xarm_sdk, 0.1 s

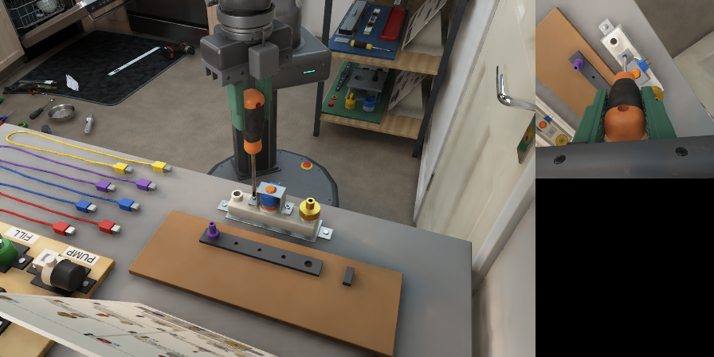R 590 -231 210, 1 1 -100, -31 95 0, 31. Camera 1055 -367 527, -70 24 -67, 33 94 0
arm.set_servo_cartesian([590.3, -230.7, 210.3, 179.8, 0.6, -162.0])
arm.set_gripper_position(243)

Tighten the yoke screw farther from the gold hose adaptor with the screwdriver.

arm.set_servo_cartesian([590.3, -230.4, 207.6, 179.9, 0.5, -190.0])
arm.set_gripper_position(169)
